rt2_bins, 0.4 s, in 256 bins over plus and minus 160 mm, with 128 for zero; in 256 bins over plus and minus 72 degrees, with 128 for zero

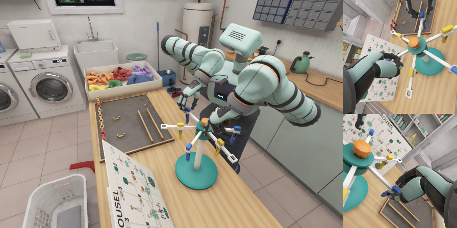R 499 -15 272, 4 1 -100, 93 -37 3, 26, tips 13 20 105, 18 58 106, 3 58 106. L 585 173 306, -16 27 -95, -49 82 31, 0, tips 28 -65 79, 24 -92 102, 4 -34 54. Base. Camera 954 281 647, -61 -52 -60, -66 75 2

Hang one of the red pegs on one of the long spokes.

0 128 128 128 128 128 128 121 128 126 128 128 130 128 128 130 128 128 128 128 128 128 128 255 128 128 128 128 128 128 128 128 128 128 128 128
